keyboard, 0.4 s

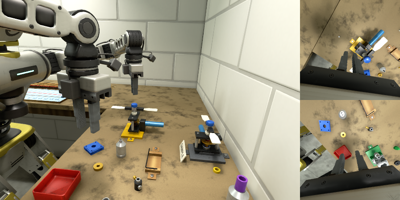R -139 190 356, 0 100 0, 89 0 -46, 32. L -60 204 693, 1 100 5, 31 4 -95, 14. Base. Camera 1210, 1 33 94, 100 -3 0

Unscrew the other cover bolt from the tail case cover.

L> f3 s53 i2 e36 j2
